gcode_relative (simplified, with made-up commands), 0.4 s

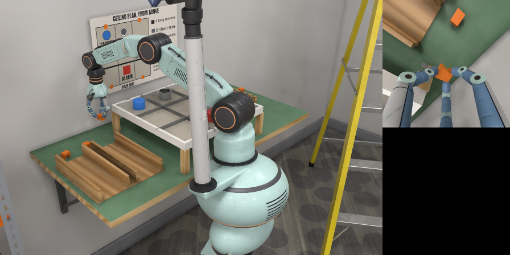R 640 144 109, 1 0 -100, 99 15 1, 28, tips 0 -26 147, 18 9 148, -16 10 148. Base. Camera -815 957 891, 64 -61 -47, -69 -73 0

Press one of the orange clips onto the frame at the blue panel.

G91 G1 X-7.5 Y-53.7 Z68.8 A0.4 B-0.7 C-4.6 S12.9
